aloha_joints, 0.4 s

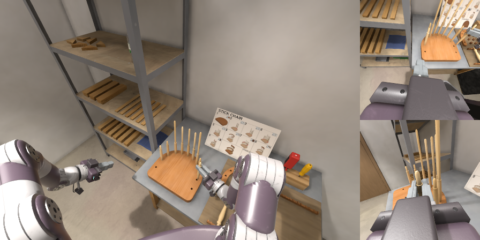R joints 34 65 68 54 -59 -94 -6, 460 -225 978, 90 43 1, 43 -90 0, 15. L joints 28 43 28 91 -93 -54 19, 510 223 1074, 50 -65 -57, -81 -59 -3, 0. Torso joints 894. Base. Camera 24 -18 1774, 71 -16 -69, -22 -98 0
[0.489, 0.747, 0.497, 1.597, -1.622, -0.943, 0.329, 0.00, 0.590, 1.141, 1.184, 0.943, -1.037, -1.648, -0.113, 0.16, 0.894, 0.000, 0.000, 0.000]

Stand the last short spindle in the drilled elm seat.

[0.490, 0.747, 0.498, 1.597, -1.623, -0.945, 0.328, 0.00, 0.564, 1.169, 1.168, 0.923, -1.006, -1.640, -0.104, 0.00, 0.894, 0.000, 0.000, 0.000]
